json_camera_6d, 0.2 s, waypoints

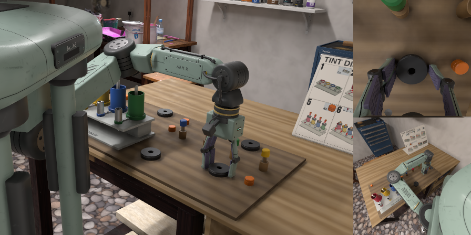R 115 128 980, -6 93 37, 76 28 -58, 63. Base. Camera 498, 6 -93 -36
{"arm": {"position": [0.115, 0.128, 0.980], "rotation": [0.643, -0.245, 0.725, 0.763, 0.278, -0.583], "gripper": 0.063}, "base": [0.000, 0.000, 0.000]}

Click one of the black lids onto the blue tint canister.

{"arm": {"position": [0.115, 0.128, 0.980], "rotation": [0.643, -0.244, 0.726, 0.764, 0.278, -0.583], "gripper": 0.047}, "base": [0.000, 0.000, 0.000]}
